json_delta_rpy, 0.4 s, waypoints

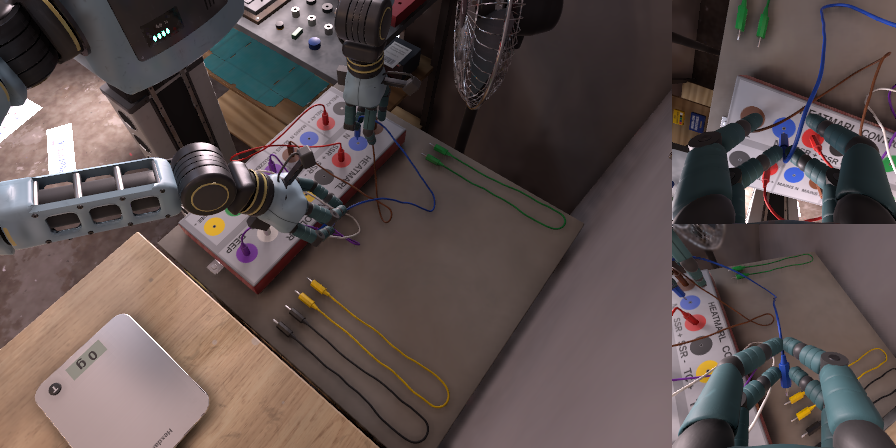R 491 -77 146, 39 56 -73, 89 -42 15, 0, tips 19 -7 130, 19 5 131, -19 13 131, -19 -11 131. L 399 136 101, 5 1 -100, 34 -94 1, 44, tips 19 30 131, 19 -30 131, -19 -8 126, -19 9 126. Base. Camera 745 -328 751, -34 35 -87, 77 64 -4

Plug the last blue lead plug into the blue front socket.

{"right": {"position": {"x": 0.3, "y": -0.1, "z": 0.0}, "rotation": {"roll": 0.0, "pitch": 0.2, "yaw": -0.1}, "thumb": {"thumb_x": 0.0, "thumb_y": 2.5, "thumb_z": -0.9}, "index": {"index_x": 0.0, "index_y": -5.6, "index_z": -2.5}, "middle": {"middle_x": 0.0, "middle_y": -4.6, "middle_z": -1.3}, "ring": {"ring_x": 0.0, "ring_y": 5.0, "ring_z": -1.6}}, "left": {"position": {"x": 0.2, "y": -0.2, "z": -11.3}, "rotation": {"roll": 0.4, "pitch": -1.2, "yaw": 0.0}, "thumb": {"thumb_x": 0.0, "thumb_y": -0.2, "thumb_z": 0.0}, "index": {"index_x": 0.0, "index_y": 0.1, "index_z": -0.4}, "middle": {"middle_x": 0.0, "middle_y": 16.7, "middle_z": -9.9}, "ring": {"ring_x": 0.0, "ring_y": -16.7, "ring_z": -9.8}}}
